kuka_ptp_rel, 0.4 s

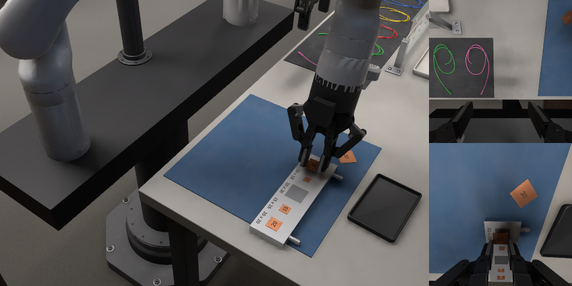R joints 34 42 10 87 8 58 -119, 525 -166 45, 0 -26 -97, 100 2 0, 24. L joints 27 18 -11 106 4 57 140, 373 103 145, 0 0 -100, 0 -100 0, 85. Camera 711 -723 604, -42 59 -69, 82 58 0

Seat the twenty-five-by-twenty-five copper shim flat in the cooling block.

R: PTP_REL {A1 -0.02, A2 0.49, A3 0.01, A4 0.19, A5 -0.05, A6 -0.70, A7 -0.05}
R: GRIP(22.5)
